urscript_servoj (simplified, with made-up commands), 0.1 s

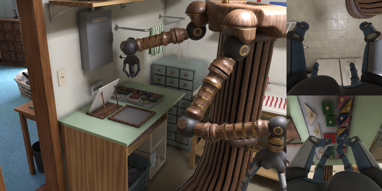R joints 14 74 97 92 -74 -84 71, 399 -783 181, -1 1 -100, -100 -1 1, 30, tips 0 -25 179, 25 0 179, 0 25 179, -25 0 179. L joints 10 38 103 129 -41 -113 -45, 80 622 137, 0 0 -100, 0 -100 0, 195, tips 0 110 179, 110 0 179, 0 -110 179, -110 0 179. Torso joints 565. Base. Camera 823 1430 959, -21 -89 -39, -97 23 1
right: servoj([0.2390, 1.2978, 1.6927, 1.6141, -1.2968, -1.4693, 1.2447])
right: rq_move(216)
right: set_thumb([0.000, -0.025, 0.179])
right: set_index([0.025, 0.000, 0.179])
right: set_middle([0.000, 0.025, 0.179])
right: set_ring([-0.025, 0.000, 0.179])
left: servoj([0.1752, 0.6620, 1.7994, 2.2591, -0.7105, -1.9783, -0.7887])
left: rq_move(0)
left: set_thumb([0.000, 0.110, 0.179])
left: set_index([0.110, 0.000, 0.179])
left: set_middle([0.000, -0.110, 0.179])
left: set_ring([-0.110, 0.000, 0.179])
set_torso([0.565])
set_base([0.000, 0.000, 0.0000])

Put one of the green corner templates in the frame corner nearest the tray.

right: servoj([0.2747, 1.3121, 1.6887, 1.5307, -1.3123, -1.4428, 1.5188])
right: rq_move(215)
left: servoj([0.1746, 0.6620, 1.8000, 2.2590, -0.7099, -1.9772, -0.7883])
set_base([0.000, 0.000, 0.0002])
